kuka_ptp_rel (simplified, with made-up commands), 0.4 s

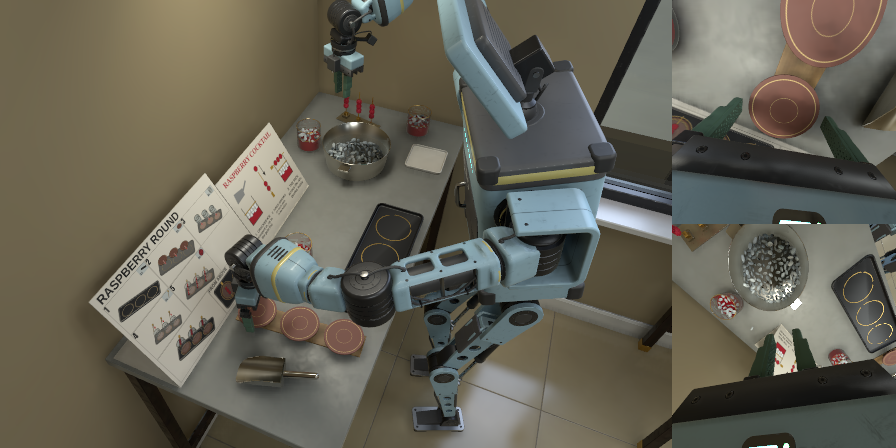R joints -10 139 23 106 -47 72 164, 420 -332 1187, 0 1 -100, -70 71 1, 24. L joints 93 22 -96 54 89 -76 28, 605 213 902, 0 -1 -100, 8 100 -1, 110. Torso joints 496. Base. Camera 376 900 1970, 3 -68 -74, -100 -6 1

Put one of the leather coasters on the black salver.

R: PTP_REL {A1 -0.05, A2 0.02, A3 0.01, A4 -0.05, A5 0.01, A6 0.00, A7 -0.02}
L: PTP_REL {A1 -0.78, A2 -0.37, A3 0.03, A4 -0.77, A5 -0.31, A6 0.61, A7 -0.32}
